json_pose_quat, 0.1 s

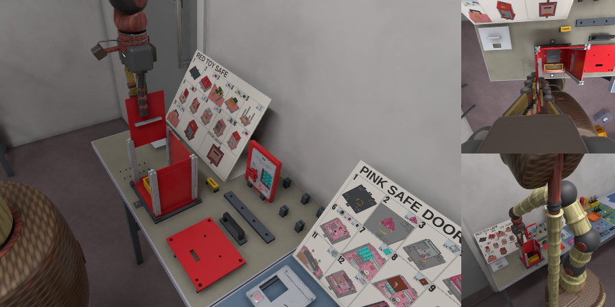R 454 136 1064, -1 1 -100, 0 -100 -1, 2. Base. Camera 207 -564 1514, 48 60 -63, 81 -58 7
{"arm": {"position": [0.454, 0.136, 1.064], "rotation": [0.004, -1.000, 0.002, 0.003], "gripper": 0.002}, "base": [0.000, 0.000, 0.000]}

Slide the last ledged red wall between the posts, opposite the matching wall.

{"arm": {"position": [0.454, 0.135, 1.051], "rotation": [0.004, -1.000, 0.002, 0.002], "gripper": 0.000}}
